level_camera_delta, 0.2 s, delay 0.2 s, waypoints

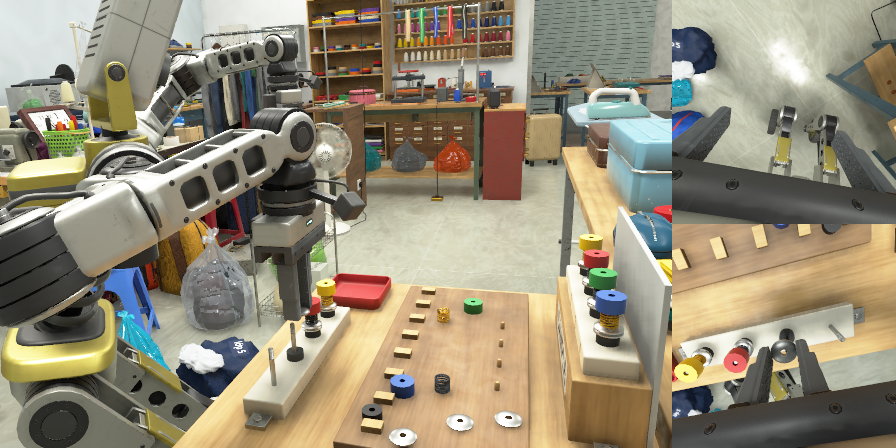R -63 281 632, 1 100 0, -32 0 -95, 27. L -119 165 1263, 0 100 0, 38 0 -92, 110. Base. Camera 377, -2 27 96, 100 6 0

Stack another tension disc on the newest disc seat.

R492508500500500501473 L500499500 B500500500
